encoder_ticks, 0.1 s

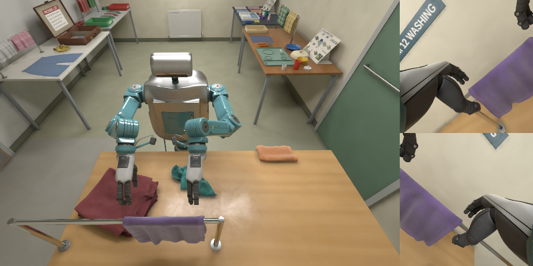R joints 98 6 -43 61 27 -85 33, 714 -101 1200, 30 0 -95, 95 0 30, 63, tips 15 8 125, 21 86 126, 4 86 125. L joints 100 11 -49 63 33 -83 35, 714 113 1200, 30 0 -95, -95 0 -30, 63, tips 15 -8 124, 21 -86 125, 4 -86 125. Torso joints 275. Base. Camera 1005 138 1793, -70 0 -72, 0 100 -1
3161,2118,1560,2744,2350,1079,2424,63,15,8,125,21,86,126,4,86,125,3184,2167,1491,2760,2426,1102,2450,63,15,-8,124,21,-86,125,4,-86,125,275,0,0,2048

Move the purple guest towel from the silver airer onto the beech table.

3195,2074,1562,2593,2353,1156,2382,60,15,9,125,21,84,126,4,84,125,3210,2122,1492,2616,2430,1171,2399,58,15,-10,124,21,-84,125,4,-84,125,275,0,0,2048
